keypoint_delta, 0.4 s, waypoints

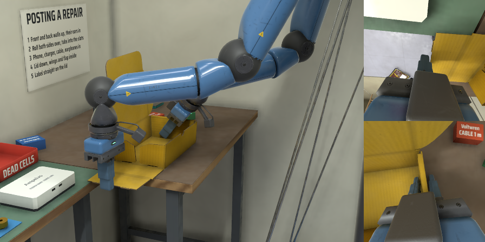R -48 466 1416, -51 78 36, 38 -16 91, 25. L -181 479 1050, 0 100 0, 45 0 89, 0. Base. Camera 492, 0 29 96, 100 0 0

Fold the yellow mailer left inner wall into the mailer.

R500511500494497500499494507 L511502507488500508484500500
